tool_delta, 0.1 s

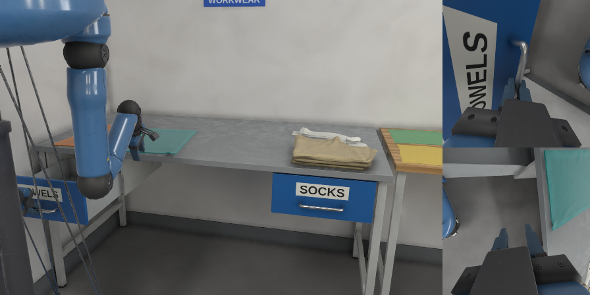R -318 480 1478, -1 86 51, 22 -50 84, 38. L -716 688 1413, 18 70 69, -17 71 -68, 12. Base. Camera 1319, 0 30 96, 100 0 0

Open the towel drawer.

R500500500 L500501500500500500498 B500500500
